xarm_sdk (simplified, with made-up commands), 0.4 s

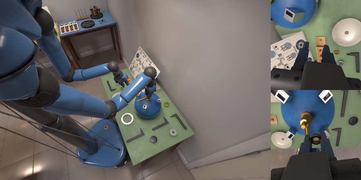R 521 -74 293, -1 0 -100, 16 -99 0, 23. L 412 112 249, 28 -9 -96, -84 45 -29, 33. Base. Camera 257 -518 1046, 21 56 -80, 92 -40 -4
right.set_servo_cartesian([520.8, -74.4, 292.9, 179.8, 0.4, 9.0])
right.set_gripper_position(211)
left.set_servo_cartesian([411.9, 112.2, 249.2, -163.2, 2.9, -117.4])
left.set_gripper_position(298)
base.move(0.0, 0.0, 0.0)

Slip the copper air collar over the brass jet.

right.set_servo_cartesian([540.7, -44.7, 297.3, 180.3, 0.3, 9.0])
right.set_gripper_position(151)
left.set_servo_cartesian([411.8, 112.1, 249.2, -163.2, 2.8, -117.4])
